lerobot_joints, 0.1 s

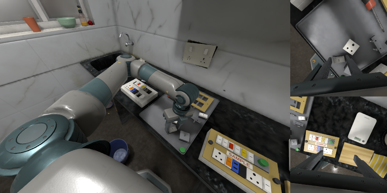R joints 107 70 -79 123 -70 108 -123, 440 -383 1090, 0 0 -100, 0 -100 0, 128. L joints 85 25 -91 130 -96 91 -26, 419 58 878, 0 0 -100, 76 -65 0, 57. Torso joints 660. Base. Camera 123 43 1388, 59 39 -71, 55 -84 0
{"right_j1.pos": 106.9, "right_j2.pos": 69.8, "right_j3.pos": -79.5, "right_j4.pos": 123.0, "right_j5.pos": -70.0, "right_j6.pos": 108.5, "right_j7.pos": -122.9, "right_grip.pos": 100, "left_j1.pos": 84.6, "left_j2.pos": 25.3, "left_j3.pos": -90.8, "left_j4.pos": 129.9, "left_j5.pos": -95.8, "left_j6.pos": 90.6, "left_j7.pos": -26.4, "left_grip.pos": 45, "t1.pos": 660.2, "forward.pos": 0.0, "left.pos": 0.0, "turn_left.pos": 0.0}

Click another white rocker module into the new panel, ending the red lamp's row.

{"right_j1.pos": 106.9, "right_j2.pos": 69.8, "right_j3.pos": -79.5, "right_j4.pos": 123.0, "right_j5.pos": -70.0, "right_j6.pos": 108.5, "right_j7.pos": -122.9, "right_grip.pos": 100, "left_j1.pos": 84.8, "left_j2.pos": 25.1, "left_j3.pos": -90.9, "left_j4.pos": 130.0, "left_j5.pos": -96.0, "left_j6.pos": 90.9, "left_j7.pos": -26.0, "left_grip.pos": 14, "t1.pos": 660.2, "forward.pos": -0.1, "left.pos": 0.0, "turn_left.pos": 0.0}
